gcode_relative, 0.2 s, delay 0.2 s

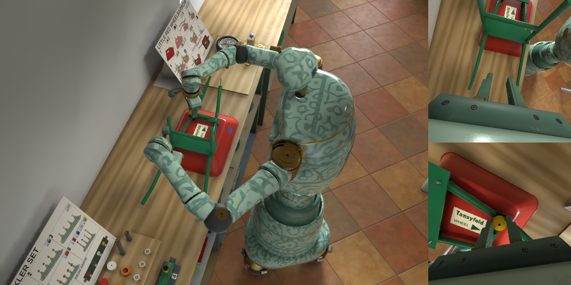R 522 -53 956, 0 0 -100, 64 -77 0, 28. L 473 297 1085, 0 -42 -91, -100 0 0, 30. Base. Camera 63 1087 2391, 18 -57 -80, -95 -30 0

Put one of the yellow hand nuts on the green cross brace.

T1 G91 G1 X-0.2 Y0.9 Z0.9 A0.0 B0.0 C24.2 S42.9
